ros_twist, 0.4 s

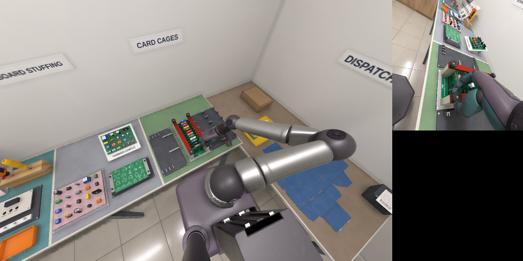R 334 -66 99, -1 1 -100, 34 94 1, 18, tips 5 29 123, 24 58 124, 8 66 126, -10 41 57, -21 41 52. Base. Camera 5 128 824, 52 -19 -83, -34 -94 0

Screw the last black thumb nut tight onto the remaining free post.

twist: {linear: {x: 0.001, y: -0.001, z: 0.000}, angular: {x: -0.01, y: 0.00, z: -0.06}}
gripper: {position: 0.004}
thumb: {thumb_x: 0.006, thumb_y: 0.001, thumb_z: -0.003}
index: {index_x: 0.000, index_y: 0.000, index_z: 0.000}
middle: {middle_x: 0.001, middle_y: -0.004, middle_z: -0.005}
ring: {ring_x: 0.000, ring_y: 0.003, ring_z: -0.002}
little: {little_x: -0.001, little_y: 0.002, little_z: -0.002}
cmd_vel: {linear: {x: 0.000, y: 0.000}, angular: {z: 0.000}}
